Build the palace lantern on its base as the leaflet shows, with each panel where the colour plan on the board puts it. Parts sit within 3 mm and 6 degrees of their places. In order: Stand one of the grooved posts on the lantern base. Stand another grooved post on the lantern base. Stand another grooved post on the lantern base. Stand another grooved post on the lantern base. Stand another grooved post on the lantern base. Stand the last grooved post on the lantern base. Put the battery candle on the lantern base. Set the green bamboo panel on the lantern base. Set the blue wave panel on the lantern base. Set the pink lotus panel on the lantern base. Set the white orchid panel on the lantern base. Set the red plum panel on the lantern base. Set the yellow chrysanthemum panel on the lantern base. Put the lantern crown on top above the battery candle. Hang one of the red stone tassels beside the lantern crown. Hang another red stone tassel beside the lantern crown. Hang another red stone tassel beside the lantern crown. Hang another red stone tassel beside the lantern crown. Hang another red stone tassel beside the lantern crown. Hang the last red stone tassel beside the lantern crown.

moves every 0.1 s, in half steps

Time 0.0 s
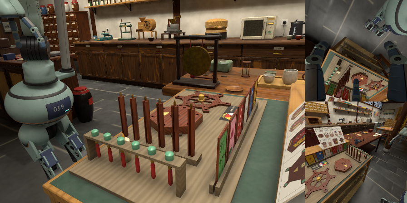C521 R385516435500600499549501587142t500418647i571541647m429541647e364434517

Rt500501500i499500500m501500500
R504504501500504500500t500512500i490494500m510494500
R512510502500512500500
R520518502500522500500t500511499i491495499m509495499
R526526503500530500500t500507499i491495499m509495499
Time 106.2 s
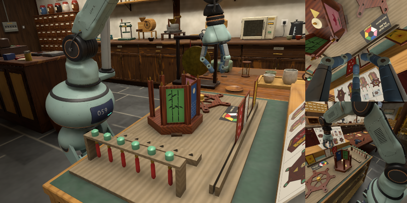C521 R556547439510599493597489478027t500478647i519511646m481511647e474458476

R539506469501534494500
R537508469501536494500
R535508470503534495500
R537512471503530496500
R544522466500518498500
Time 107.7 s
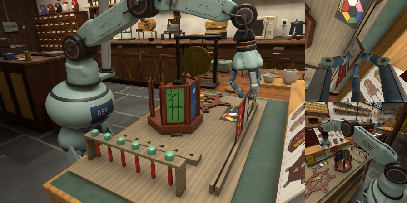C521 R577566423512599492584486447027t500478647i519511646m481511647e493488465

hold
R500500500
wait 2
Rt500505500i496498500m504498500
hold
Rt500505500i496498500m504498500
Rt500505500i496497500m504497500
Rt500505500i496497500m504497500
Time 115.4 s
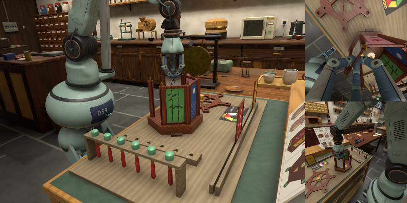C521 R517557466501600501495501400001t500489647i506505646m495504646e451441487

R500510500
hold
hold
hold
R500498500t500506497i494496496m506496496
Rt500501500i499500500m501500500
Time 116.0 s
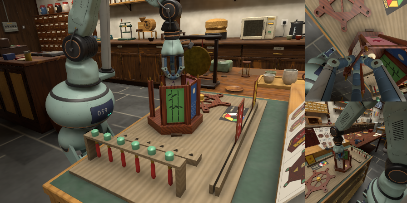C521 R517558466501600501495501400002t500489647i506505646m494505646e452442487

R500496500t500498500i502501500m498501500
R500494500t500496500i504502500m497502500
R500486500t500490499i509505499m490505499
R500472500t500488499i510505500m489505500
R503450496t500494500
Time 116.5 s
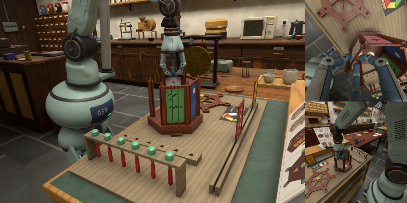C521 R517553466501600501495501400023t500478646i515510646m485510646e450441487

R508438491500498500500
R517452477500490500500
R526478462498480500500i501500500
R537496450496472499500
R540502445496466499500
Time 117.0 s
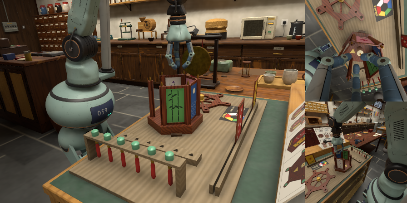C521 R524545457501600499512499401027t500478647i518511646m482511647e450441486

R543504439494464499500
R546504434495464497500
R548504434495464497500
R548506434495464497500
R548506434495464497500
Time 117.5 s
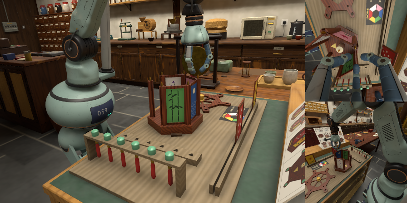C521 R536546440504600496544495411027t500478647i518511646m482511647e461449478

R546506434495464497500
R548506434495462497500
R548506434495462497500
R548506434495464497500
R546506436495464497500
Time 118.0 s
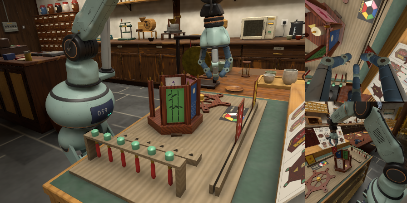C521 R550547422507600494572491431027t500478647i518511646m482511647e472460469

R543508441495464495500
R540512443495468495500
R540522443496480497500
R542532443
R537542450
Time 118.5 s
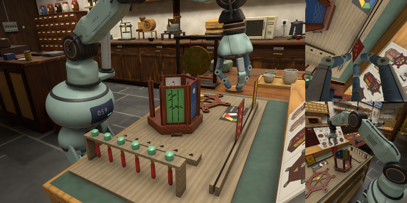C521 R561553407510599493584488447027t500478647i518511646m482511647e482476459

R528546463
R515546479
R506546491
R500540498
R500532500
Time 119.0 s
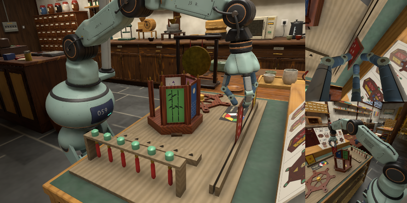C521 R564565402510599493584488447027t500478647i518511646m482511647e486488455

R500516500
hold
hold
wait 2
Rt500506500i496498500m504497500
hold
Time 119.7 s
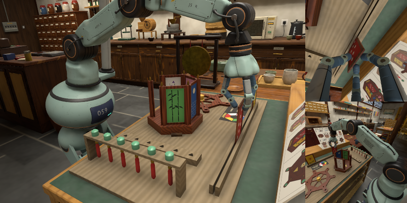C521 R564566402511599493584487447025t500479647i518511646m482511647e487488455

Rt500506500i496498500m504497500
Rt500506500i496497500m505497500
Rt500506500i496497500m505497500
Rt500506500i496497500m505497500
Rt500506500i496498500m505497500
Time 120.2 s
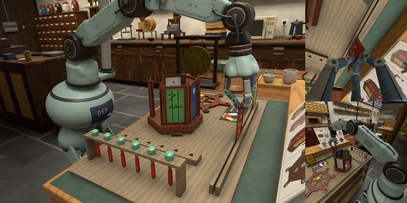C521 R564566402511599493584487447010t500489647i512507647m489507647e487488455

Rt500500499i496497500m501499499
Ri495497500
Ri495496499
Ri495496499
Rt500504498i496497497m503498498
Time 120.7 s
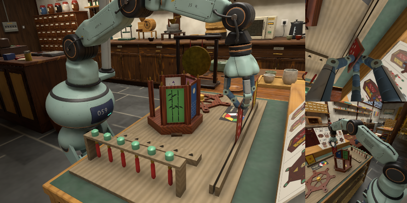C521 R564566402511599493584487447006t500487647i507505647m490506646e487488455

Rt500509497i493495495m508495496
Rt500513494i489492492m513492493
R500494500i488492491
R500484500m511492493
R500468500
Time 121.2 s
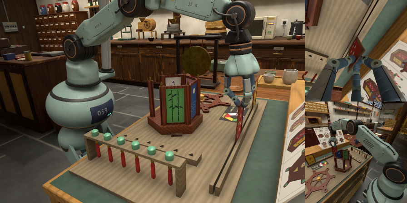C521 R564565402511599493584487447001t500490646i505505646m493505645e486487455

R500456500i488491492
R495446505
R485436513502500502500
R472428525503500505500
R465416532503500505500
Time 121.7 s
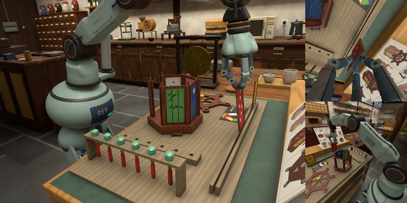C521 R560549405509599494584489447001t500489647i505505646m493505645e483479458

R460412537503500507500
R457408538505500507500
R460410537505500507500
R460410537505500507500
R457412538505500507500
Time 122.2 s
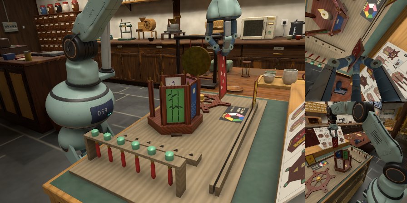C521 R549525415504600497584495446001t500489647i505504646m493505645e474464465

R452416543505500507500
R442438551505500507500
R430466561
R423488568
R420496571
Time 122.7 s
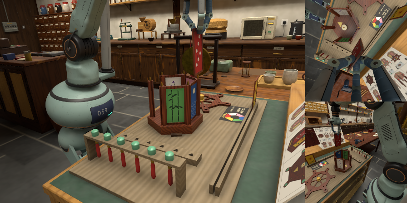C521 R532511430501600499584499446001t500489647i505505646m493505645e458447476

R420500569
R420502569
R420502569
R420502569
R425502564
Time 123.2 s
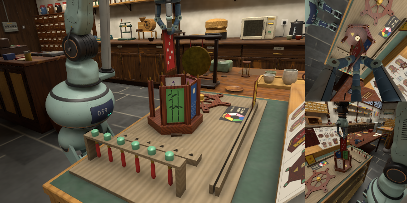C521 R511512449501600499584499446001t500489647i505504646m493505645e435436491

R440504553
R457510538
R478516520
R493516507
R500508502
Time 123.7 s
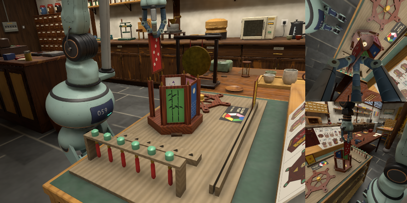C521 R500515458500600499584499446001t500489647i505504646m493505645e425434496

hold
hold
hold
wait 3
R500504500502498502500
R500508500503498507500
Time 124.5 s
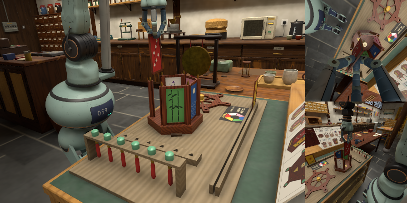C521 R500516458500600500585500447001t500489647i505504646m493505645e425434496

R500514500
R500518500
R500518500
R500514500
R500508500
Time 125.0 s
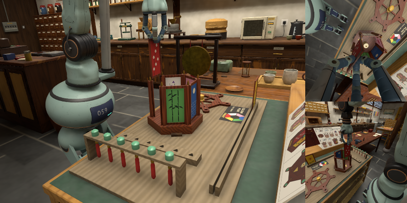C521 R500520458497600501585503447001t500489647i505504646m493505645e427434495

hold
hold
hold
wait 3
R500508500
R500516500
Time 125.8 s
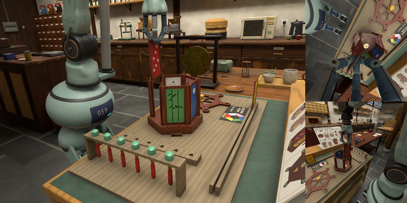C521 R500521458497600501585503447001t500489647i505504646m493505645e428434494

R500524500
R498534500
R500552500
R500568500
R500578500
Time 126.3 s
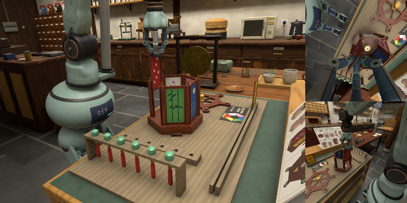C521 R500535458497600501585503447001t500489647i505504646m493505645e431435493

R500582500
R500584500500500500500
R500578500
R498560500
R498544502
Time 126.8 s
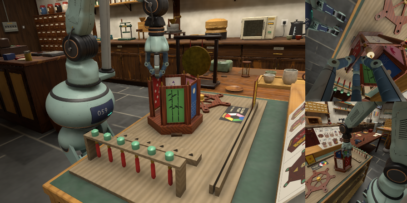C521 R500555458497600501585503447001t500489647i505504646m493505645e441438488

R500530502
R500520500
hold
hold
hold
